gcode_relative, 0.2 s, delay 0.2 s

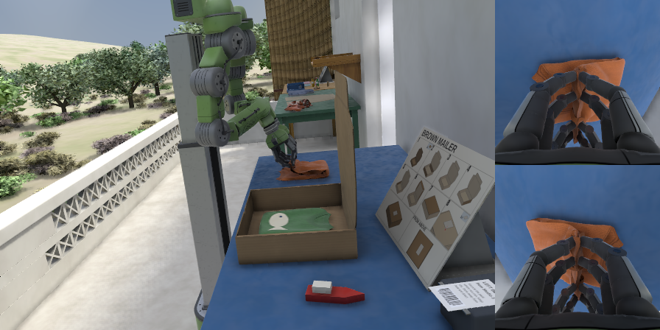R 263 -47 70, 40 0 -92, -92 0 -40, 1, tips 18 -7 147, 18 9 147, -18 7 147, -18 -10 147. L 264 62 68, 41 0 -91, 91 1 41, 0, tips 18 8 147, 18 -8 147, -18 -7 147, -18 10 148. Base. Camera 337 -1742 544, -14 95 -26, 99 12 -12

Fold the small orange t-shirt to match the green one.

T1 G91 G1 X-1.2 Y0.6 Z-1.1 A0.0 B0.0 C0.0 S0.0
T2 G91 G1 X-1.0 Y0.2 Z-1.6 A0.0 B-0.3 C0.0 S0.0
